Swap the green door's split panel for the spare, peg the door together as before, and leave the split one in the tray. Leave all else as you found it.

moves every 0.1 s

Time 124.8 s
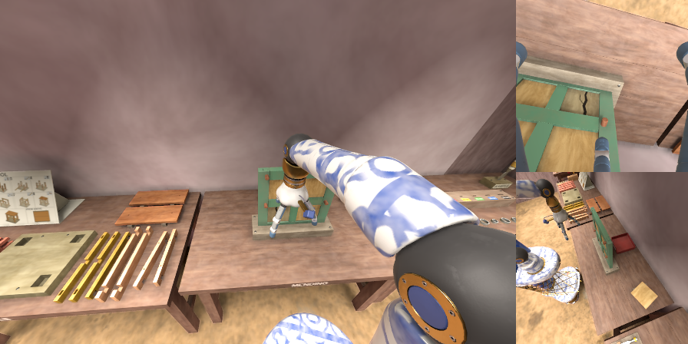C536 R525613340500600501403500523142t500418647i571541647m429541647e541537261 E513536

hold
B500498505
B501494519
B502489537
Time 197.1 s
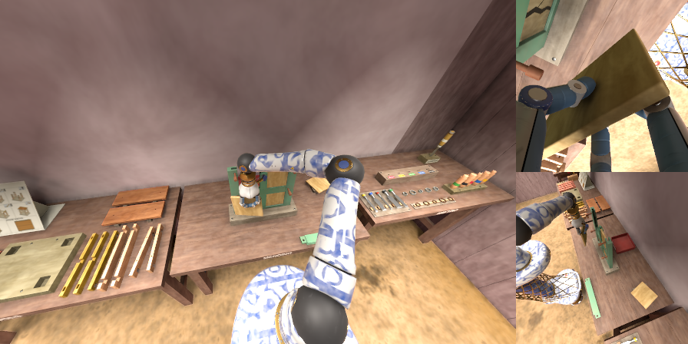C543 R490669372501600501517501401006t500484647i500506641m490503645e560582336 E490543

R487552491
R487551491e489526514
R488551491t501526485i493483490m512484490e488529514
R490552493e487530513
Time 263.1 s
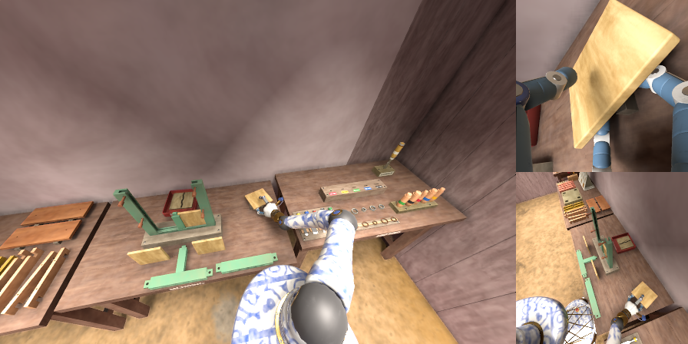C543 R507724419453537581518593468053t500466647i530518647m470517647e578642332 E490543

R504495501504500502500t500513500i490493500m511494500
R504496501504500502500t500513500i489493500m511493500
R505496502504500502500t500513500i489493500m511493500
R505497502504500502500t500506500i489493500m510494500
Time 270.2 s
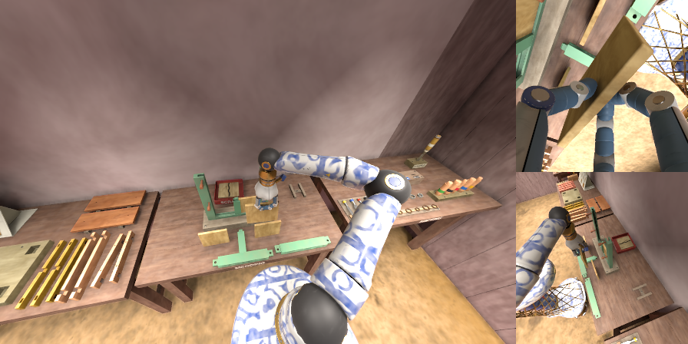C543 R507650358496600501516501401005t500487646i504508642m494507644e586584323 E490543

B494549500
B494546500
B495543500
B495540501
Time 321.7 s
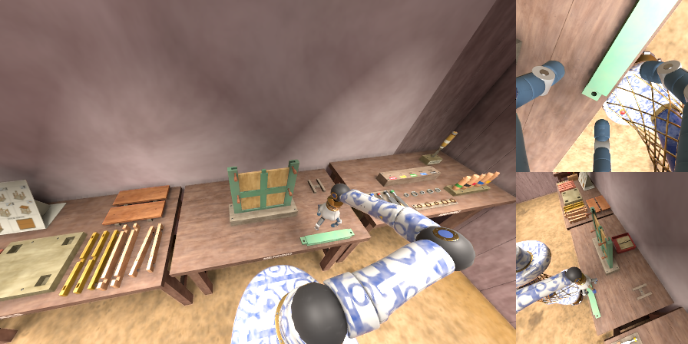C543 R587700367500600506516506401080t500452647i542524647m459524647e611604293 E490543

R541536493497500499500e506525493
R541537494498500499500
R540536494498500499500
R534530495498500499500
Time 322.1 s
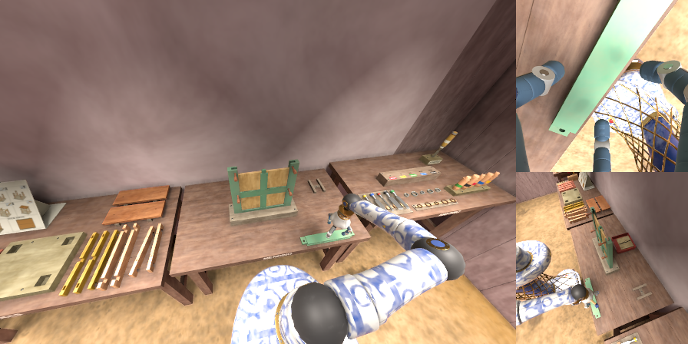C543 R604715364500600502516502401080t500452647i542524647m459524647e613615291 E490543

R526522496
R513512498
R504504499500500499500
hold
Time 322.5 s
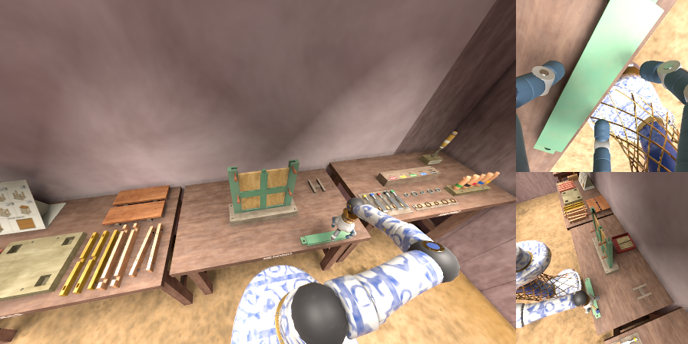C543 R609720364500600501516501401080t500452647i542524647m459524647e613619291 E490543

hold
R500499500
R500501500
R500510499
R500519498499500500500
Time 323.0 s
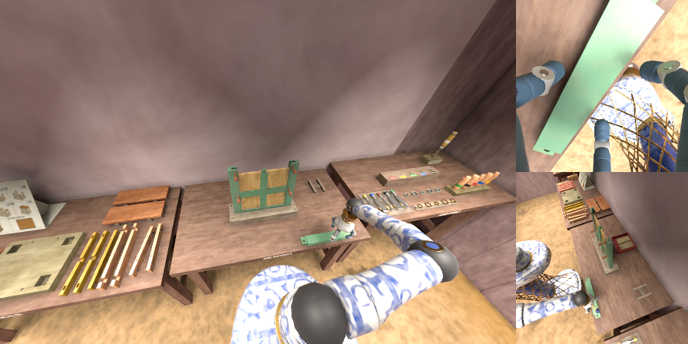C543 R610722363501600501516501401080t500452647i542524647m459524647e613620291 E490543

R500521499
R500518499t500503500i498498500m502499500e499516501
R500515499t500509500i493496500m507496500e499513500
R500512500t500512500i490494500m510494500
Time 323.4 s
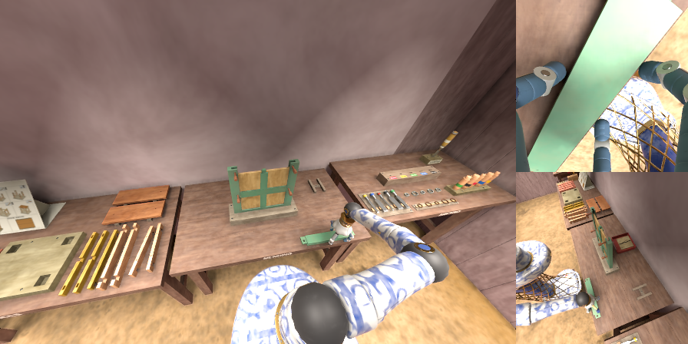C543 R609729363500600500516500401075t500455647i540523647m460523647e612625293 E490543

R500507502t500512500i490494500m511494500
R500502503t500499500i490494500m511494500
Rt500503499i497498499m503498499
Rt500509497i491493497m509494496
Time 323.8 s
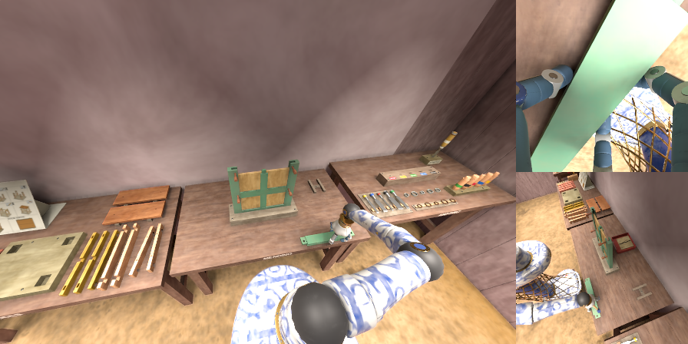C543 R610731364501600500516500401057t500460647i530518647m471518647e611627294 E490543

Rt500517495i486491494m514490493
Rt500517495i485490494m515490494
Rt500519495i486488495m513488495
Rt500520495i491488496m509488496
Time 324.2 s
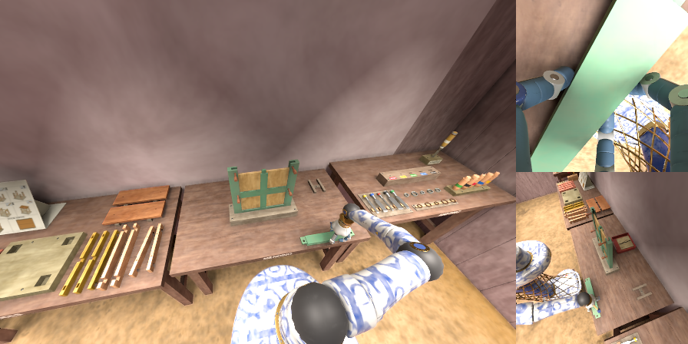C543 R610732364501600500516500401047t500462646i522518644m479518644e611627294 E490543

Ri494487496m506487496
Rt500519495i494486496
hold
R499497500i495485496m505485496
R499483500
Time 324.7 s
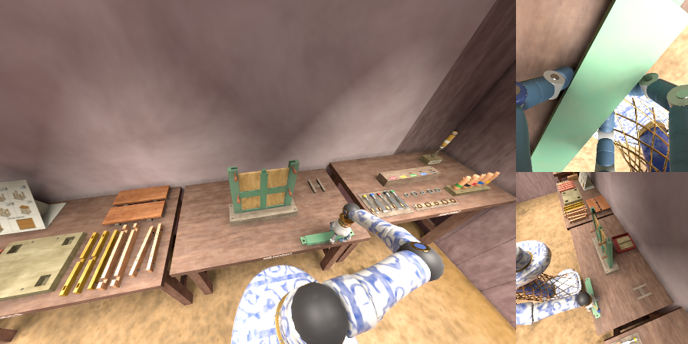C543 R609731364501600500516500401046t500462647i521518645m479518645e611626294 E490543

R498466501501501500500
R490454502503503501500i497485496m504485496
R481450504506505501500e505469484
R475450506508507500500t500520494i498484496m502485496e503469485
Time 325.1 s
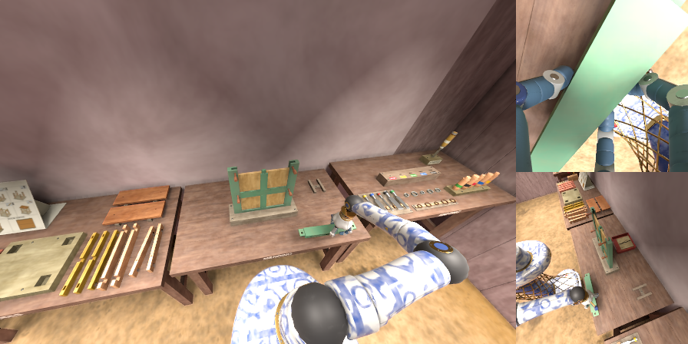C543 R604711365501600507511507401046t500462647i521518645m479517645e613615289 E490543

R472451507508508501500e501468486
R470452507508508501500e499469488
R470452507509507501500i499484497m501485497e498471488
R471451507509507501500e496471490
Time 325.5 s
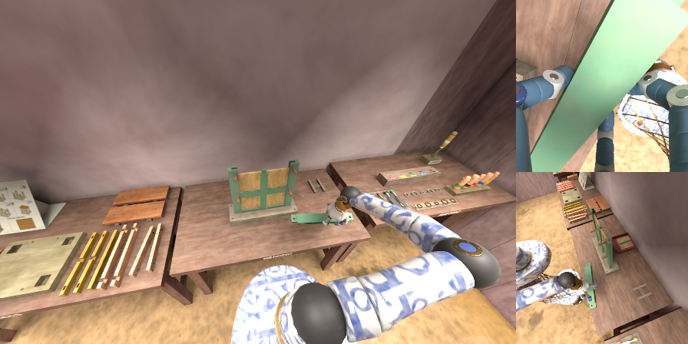C543 R591690368502598520500520402046t500461647i522517645m480517645e613601284 E490543

R471451507509508501500e494471492
R470453507509508501500i500484497m499485497e493473494
R469454508510507501500
R468455509511505501500
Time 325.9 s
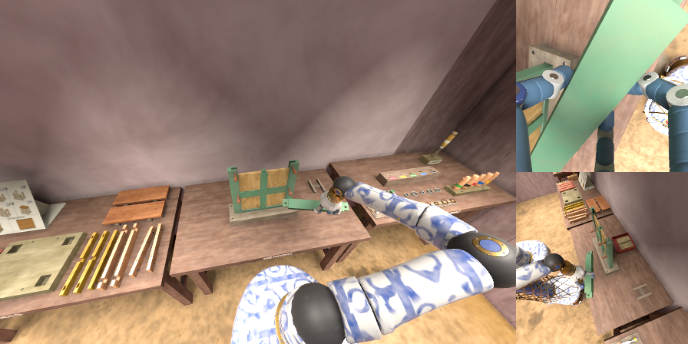C543 R578670372505594534489534407046t500461647i522517645m480517645e610589281 E490543

R467456510512503501500e491478496
R465457511513502501500e492482497
R464460512514500501500
R461462513516498501500
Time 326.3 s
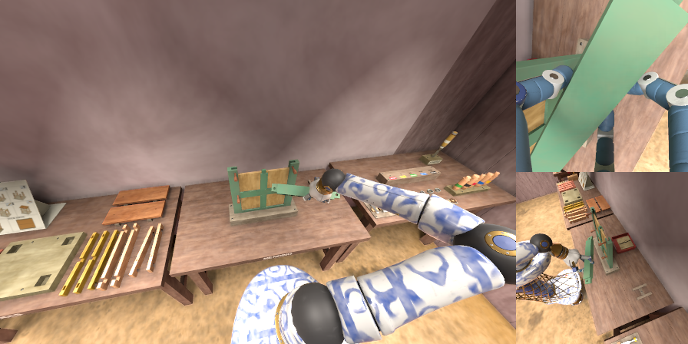C543 R563652377505586551487552415046t500461647i522517645m480517645e606579280 E490543

R460465514518497501500
R460468515518495501500t500520494i490490495m509490495e497497507
R461472515518493501500
R462476515519492500500
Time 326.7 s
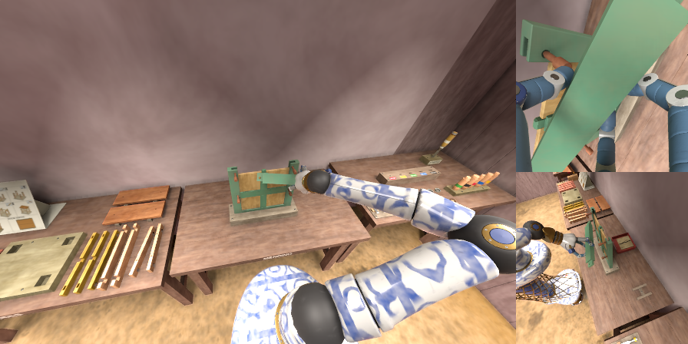C543 R546639384500569572493572431045t500463647i520518644m481519644e603576283 E490543

R463479515519491500500
R464480515518491500500i494488496m506486495
R465481515518491500500e502521524
R465482515518492500500e502525527
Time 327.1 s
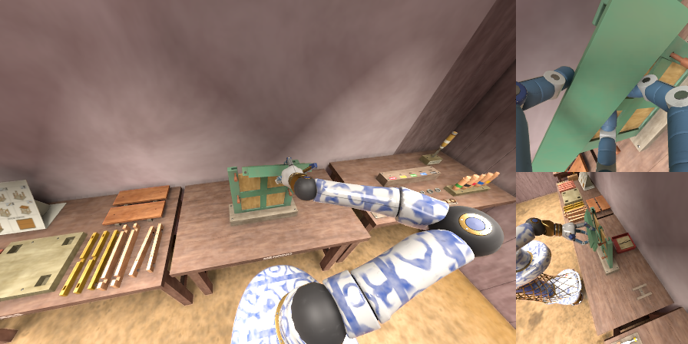C543 R530630391490548587501588452044t500463646i519518644m482519644e603581292 E490543

R467484516519492500500
R475490519519494501500
R482498522520497503500
R488504524520499505500m505485495
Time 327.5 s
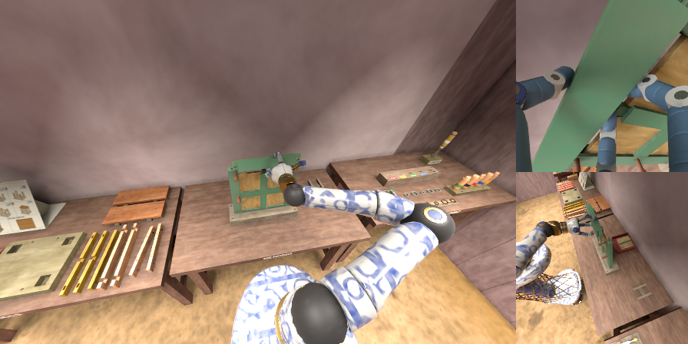C543 R520626400483522596501597478044t500463646i519518644m482519644e603596305 E490543

R492508524519499505500
R495508520517500504500
R496507515513500504500
R498503508507500502500i495487496m505484495
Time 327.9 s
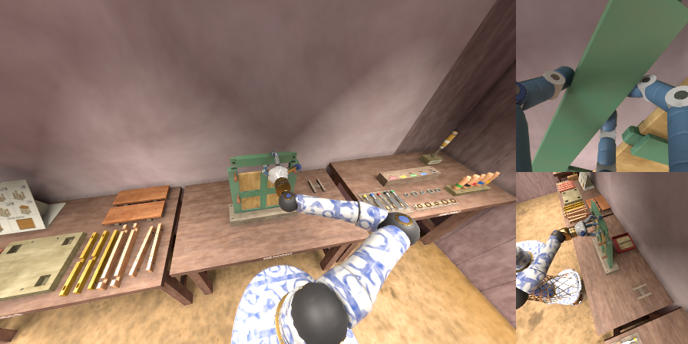C543 R518629408482501598496600498044t500463646i519518644m482519644e602617312 E490543

hold
hold
hold
R500500499499499502500
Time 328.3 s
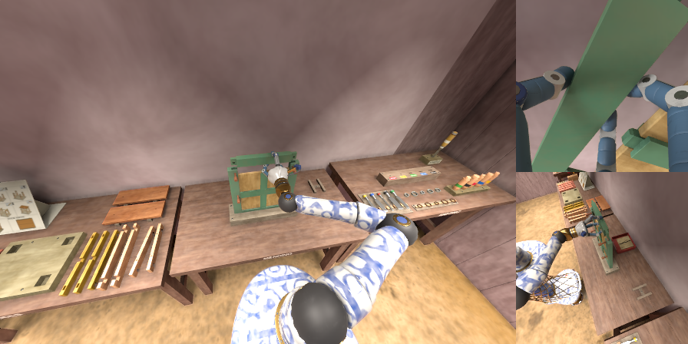C543 R518629408482500598496600499044t500463646i519518644m482519644e602618312 E490543

R500501498498498503500m504483495
R499501498498498503500
R499501499498498502500
R500504500
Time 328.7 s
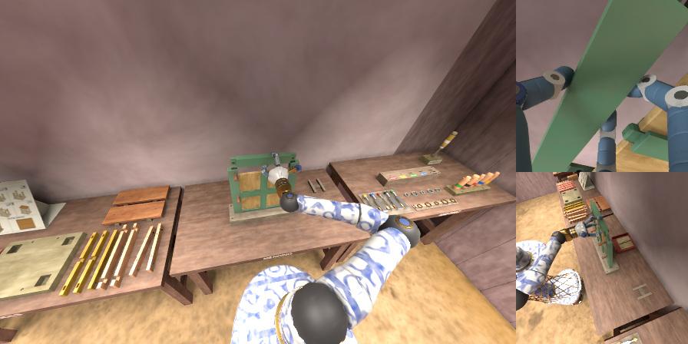C543 R517630407480502598493600496044t500463647i519518644m482519644e603619311 E490543

R500505500
R500504500
hold
hold
hold
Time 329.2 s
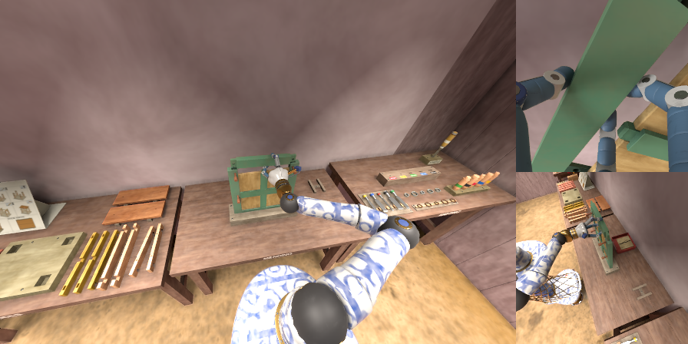C543 R517631407479502598493600496044t500463647i519518644m482519644e603620311 E490543

R502500500i496488496m503482495
R503501500
R502503500500500499500
R501505500500500498500
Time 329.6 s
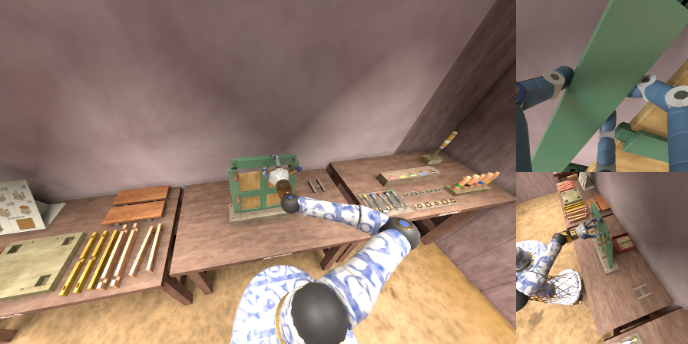C543 R518632407479503598494600496044t500463647i519518644m481518644e604620310 E490543

R500507500500500498500
R500508500i497488497
R500510500
R500509500500500500500
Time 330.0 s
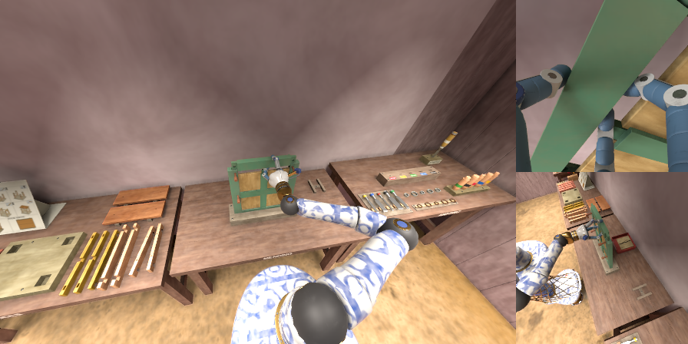C543 R518635408479502598495600497044t500459647i519515644m481515644e603622311 E490543

R500508500i498491497m502485495
hold
Ri500491498m503486496
hold
Rt500518496i500494499m504494498
R500501500t500506499i500498500m501497499
